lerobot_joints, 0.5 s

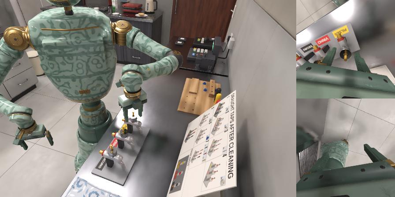R joints 18 47 -45 116 77 -109 84, 327 -250 822, 0 0 -100, 0 -100 0, 110. L joints 72 48 -69 112 120 -122 -60, 432 224 1024, -1 -1 -100, -32 95 0, 58. Torso joints 392. Base. Camera 987 142 1561, -76 20 -61, 24 97 2
{"right_j1.pos": 18.2, "right_j2.pos": 46.5, "right_j3.pos": -44.7, "right_j4.pos": 116.0, "right_j5.pos": 77.0, "right_j6.pos": -109.3, "right_j7.pos": 84.1, "right_grip.pos": 100, "left_j1.pos": 72.3, "left_j2.pos": 48.5, "left_j3.pos": -69.0, "left_j4.pos": 111.6, "left_j5.pos": 120.4, "left_j6.pos": -122.3, "left_j7.pos": -59.8, "left_grip.pos": 53, "t1.pos": 391.5, "forward.pos": 0.0, "left.pos": 0.0, "turn_left.pos": 0.0}

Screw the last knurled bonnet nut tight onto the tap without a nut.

{"right_j1.pos": 18.2, "right_j2.pos": 46.5, "right_j3.pos": -44.7, "right_j4.pos": 115.9, "right_j5.pos": 76.9, "right_j6.pos": -109.2, "right_j7.pos": 84.0, "right_grip.pos": 100, "left_j1.pos": 80.1, "left_j2.pos": 49.8, "left_j3.pos": -79.2, "left_j4.pos": 111.7, "left_j5.pos": 118.9, "left_j6.pos": -113.9, "left_j7.pos": 5.9, "left_grip.pos": 53, "t1.pos": 391.9, "forward.pos": 0.0, "left.pos": 0.0, "turn_left.pos": 0.0}
